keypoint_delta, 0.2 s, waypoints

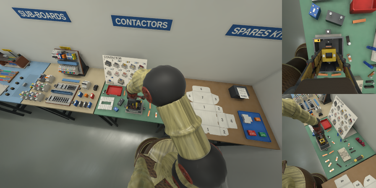R -58 847 350, 0 100 0, 14 0 99, 51. Camera 929, 0 88 47, 100 0 0

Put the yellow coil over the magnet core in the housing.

R499513500501500506500500496
